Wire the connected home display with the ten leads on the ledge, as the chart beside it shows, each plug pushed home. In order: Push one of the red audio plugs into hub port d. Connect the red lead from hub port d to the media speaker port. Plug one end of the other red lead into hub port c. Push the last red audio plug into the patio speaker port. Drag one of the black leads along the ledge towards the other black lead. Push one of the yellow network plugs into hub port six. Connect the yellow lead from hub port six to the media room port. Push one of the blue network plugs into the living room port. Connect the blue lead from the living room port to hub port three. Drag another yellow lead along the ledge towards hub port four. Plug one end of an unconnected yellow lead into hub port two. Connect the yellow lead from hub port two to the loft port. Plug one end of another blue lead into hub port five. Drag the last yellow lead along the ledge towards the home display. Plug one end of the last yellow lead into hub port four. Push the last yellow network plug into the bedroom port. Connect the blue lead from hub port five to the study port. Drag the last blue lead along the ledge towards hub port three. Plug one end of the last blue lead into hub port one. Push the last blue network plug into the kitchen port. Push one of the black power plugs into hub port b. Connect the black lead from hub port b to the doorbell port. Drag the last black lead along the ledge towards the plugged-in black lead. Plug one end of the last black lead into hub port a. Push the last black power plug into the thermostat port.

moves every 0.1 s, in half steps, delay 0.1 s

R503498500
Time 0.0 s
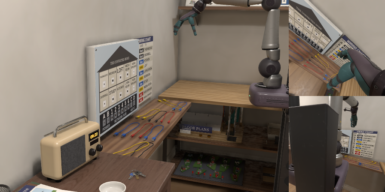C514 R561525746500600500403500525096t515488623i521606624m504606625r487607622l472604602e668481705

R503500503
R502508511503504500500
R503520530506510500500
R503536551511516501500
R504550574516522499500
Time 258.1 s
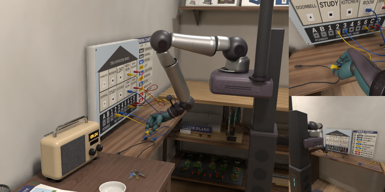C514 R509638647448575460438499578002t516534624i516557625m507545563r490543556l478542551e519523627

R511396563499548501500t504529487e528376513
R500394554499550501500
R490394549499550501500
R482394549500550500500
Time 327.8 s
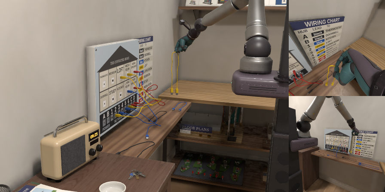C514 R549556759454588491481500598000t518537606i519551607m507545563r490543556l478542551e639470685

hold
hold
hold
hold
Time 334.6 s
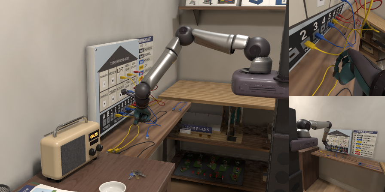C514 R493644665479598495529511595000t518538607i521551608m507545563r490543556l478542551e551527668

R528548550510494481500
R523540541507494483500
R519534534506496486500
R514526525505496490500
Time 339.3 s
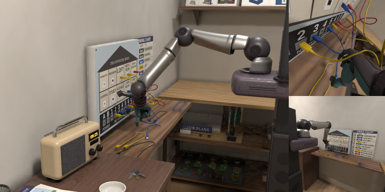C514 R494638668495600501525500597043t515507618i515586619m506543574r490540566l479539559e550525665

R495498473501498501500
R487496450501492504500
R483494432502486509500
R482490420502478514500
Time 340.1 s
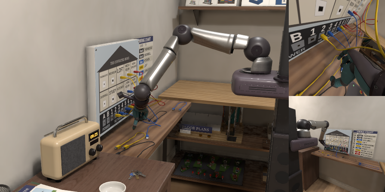C514 R488636648481598501504500600043t515507618i515586619m506543574r490540566l479539559e547520655

R492486443497462524500
R494486449497462524500e504476496
R496486453494464524500e504480499
R497486460495466521500
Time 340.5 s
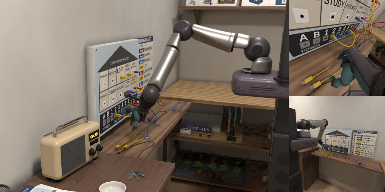C514 R486634639468595495482500598043t515507618i515586619m506543574r490540566l479539559e547516653

R498488467495470518500
R499492474495476515500
R500492482495482512500
hold
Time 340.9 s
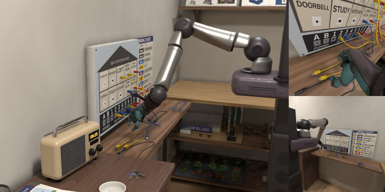C514 R485632633461591487467500594043t515507618i515586619m506543574r490540566l479539559e548514653

R502496496498494504500
hold
hold
hold
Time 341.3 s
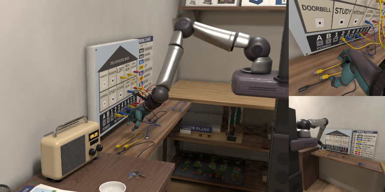C514 R485632632460590485465500593043t515507618i515586619m506543574r490540566l479539559e548514654

hold
hold
hold
hold
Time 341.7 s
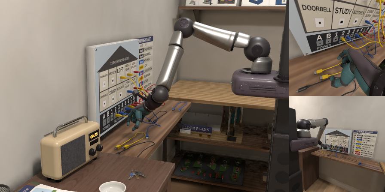C514 R485632632460590485465500594043t515507618i515586619m506543574r490540566l479539559e548514654

hold
hold
hold
hold
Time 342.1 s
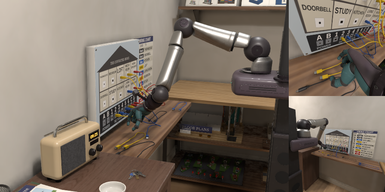C514 R485632632460590485465500594043t515507618i515586619m506543574r490540566l479539559e548514654

Rt500499501i500501501
Rt501495504i500506504
Rt502489505i500513505
Rt500485504i500516503
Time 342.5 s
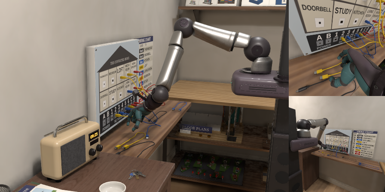C514 R485632632460590485465500594052t516502622i515594624m506543574r490540566l479539559e548514654

Rt498487501
Rt500492500i501505499
Rt500496500i500501500
hold
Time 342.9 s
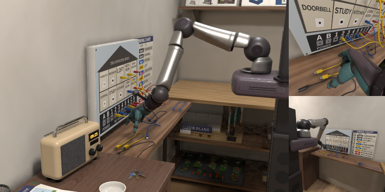C514 R485632632460590485465500594070t515488623i515603624m506543574r490540566l479539559e548514654

hold
hold
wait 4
R503498503499496501500t500508502i500492502
R504500504498492504500t500518502i500484502
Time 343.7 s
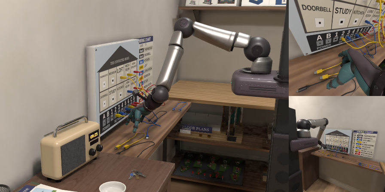C514 R485632632460590485464500593069t515489623i515603624m506543574r490540566l479539559e548514654

R507502507497488505500i500485501
R508502509497484508500t500511500i500489500
R508504512494478511500t500510499i500490499
R512506513492470515500t500511500i500489500
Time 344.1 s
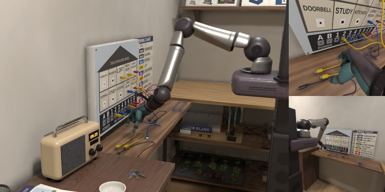C514 R485632633457588478454500589039t515509624i515583625m506543574r490540566l479539559e549513657

R513508515489464518500t500512500i500488500
R515508516486462518500t500511500i500488500
R513508518485460519500t500509500i500490500
R515510516483460517500t500508500i500495500
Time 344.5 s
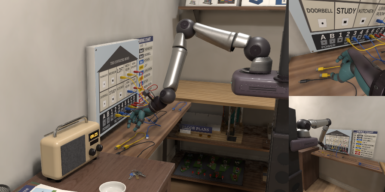C514 R487634635455582465438500579021t515521624i515571625m506543574r490540566l479539559e553517669

R513510515485462516500t500502500i500496500
R509512510485464513500i500499500
R503520503488472511500t500503499i500494499m500500499
R495530494491478508500t500501500i500499500m500501500
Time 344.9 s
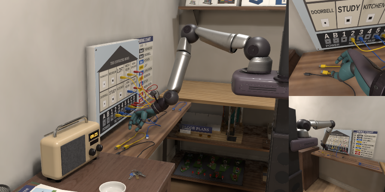C514 R488636636458575449423500564016t515524624i515568625m506543574r490540566l479539559e561524682

R491532487494486505500t500505499i500495499
R490528485t500501500i500501500
R495518488m500500501
hold
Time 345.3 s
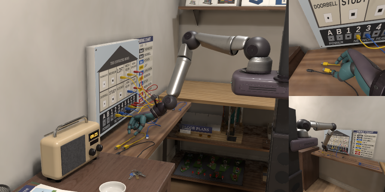C514 R487641634460573445420500559013t515527624i516566625m506544574r490540566l479539559e561531684

Ri499501500
hold
Rt500499500
hold
R496502493
R488508481499498501500
R479522468
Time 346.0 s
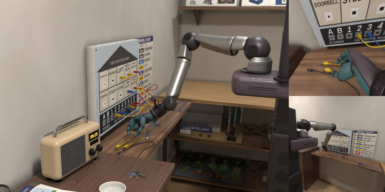C514 R486641633459573445420500559014t515526624i515567625m506544575r490540566l479539559e561532683

R475536460
R477544462499500501500
R485544471
R492536485
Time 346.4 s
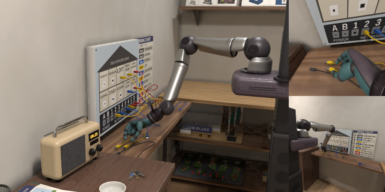C514 R482647627460572444419500559014t515526624i515567625m506544575r490540566l479539559e557540679

R498526494
R501518499
R501512499
hold
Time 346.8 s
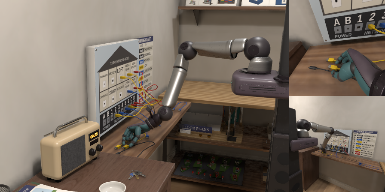C514 R481652626459572444419500559014t515526624i515567625m506544575r490540566l479539559e557544677

hold
R501500501
Rt499504500i500496500
hold
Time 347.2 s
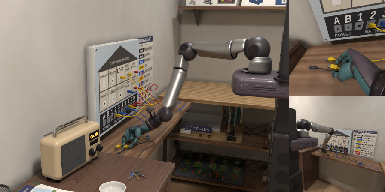C514 R481653626459572444419500559014t516526624i515567625m506544575r490540566l479539559e557544677

Ri500496500
Rt499504500i500496500
Rt499504500i500496500
Rt499504500i500495500
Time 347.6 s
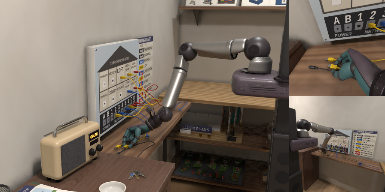C514 R481653626459572444419500559008t516530624i515562625m506544575r490540566l479539559e557544677

Rt499504500i500495500
Rt499505500i501495500
Rt499502499i500497499
Rt499508498i501492498m500500499r500500499
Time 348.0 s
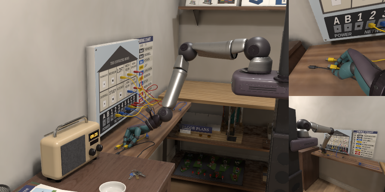C514 R481653626459572444419500559004t516532625i516559626m506544575r490540566l479539559e557544677

Rt500513496i502486496m500500497r500500497l500500498
Rt500516495i502485495
Rm500500497r500500497l501500497
Rm500500497r500500497
